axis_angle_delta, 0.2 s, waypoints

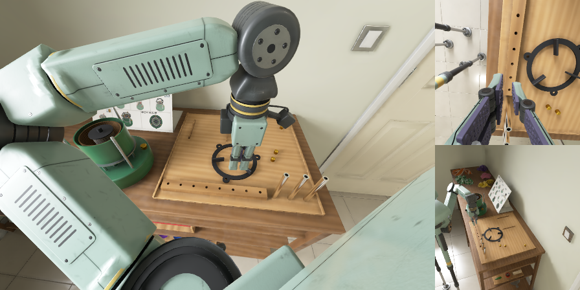R 406 -190 215, 2 0 -100, 88 -47 2, 13. Base. Head -28 46. Camera 227 -38 506, 61 -33 -72, -47 -88 0

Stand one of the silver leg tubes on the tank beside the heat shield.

position: -2.8 -5.7 -1.1; rotation: -0.22 0.44 -0.87 1.3; gripper: 2.7
base: 0.0 0.0 0.0
